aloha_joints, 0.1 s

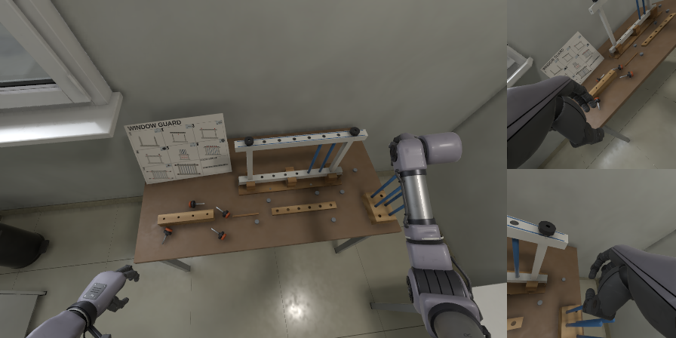R joints 25 29 84 11 -76 27, 584 -519 358, 1 1 -100, 86 -51 0, 8, tips 15 30 109, 22 63 110, 5 44 74, -11 40 66, -27 38 59. L joints -46 47 133 18 -43 22, 289 345 263, 0 -1 -100, -97 26 0, 41, tips 15 -19 124, 23 -74 125, 5 -75 126, -11 -40 66, -27 -38 59. Torso joints 614. Base. Head -6 60. Camera 226 -7 990, 50 -6 -87, -11 -99 0
[-0.795, 0.818, 2.319, 0.319, -0.753, 0.388, 0.43, 0.015, -0.019, 0.124, 0.023, -0.074, 0.125, 0.005, -0.075, 0.126, -0.011, -0.040, 0.066, -0.027, -0.038, 0.059, 0.440, 0.506, 1.464, 0.198, -1.332, 0.471, 0.09, 0.015, 0.030, 0.109, 0.022, 0.063, 0.110, 0.005, 0.044, 0.074, -0.011, 0.040, 0.066, -0.027, 0.038, 0.059, 0.614, 0.000, 0.000, 0.000, -0.111, 1.046]

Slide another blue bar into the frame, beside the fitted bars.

[-0.794, 0.815, 2.320, 0.318, -0.756, 0.386, 0.42, 0.015, -0.019, 0.124, 0.023, -0.074, 0.125, 0.005, -0.076, 0.126, -0.012, -0.040, 0.065, -0.027, -0.038, 0.059, 0.360, 0.606, 1.444, 0.250, -1.268, 0.569, 0.09, 0.015, 0.030, 0.109, 0.022, 0.062, 0.109, 0.005, 0.044, 0.074, -0.011, 0.040, 0.066, -0.027, 0.038, 0.059, 0.614, 0.000, 0.000, 0.000, -0.111, 1.046]
